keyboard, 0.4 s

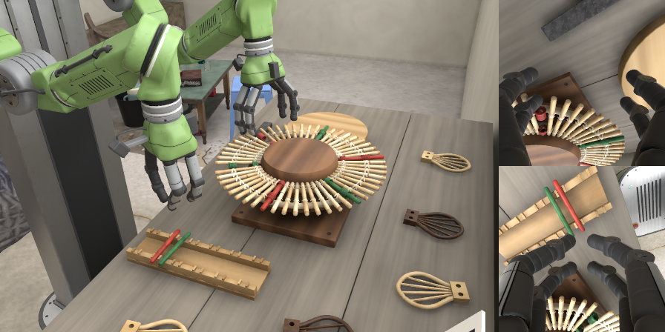R -142 434 624, 0 100 2, -62 -1 79, 12, tips 19 -14 147, 18 14 147, -18 14 147, -18 -14 147. L 23 436 895, 10 99 -12, 78 0 63, 99, tips 18 58 147, 18 -57 147, -18 -57 147, -18 57 146. Base. Camera 537, -2 52 85, 100 4 0

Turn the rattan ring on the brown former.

R> a6 f12 s43 i1 q15 j2 L> a2 r1 w16 e1
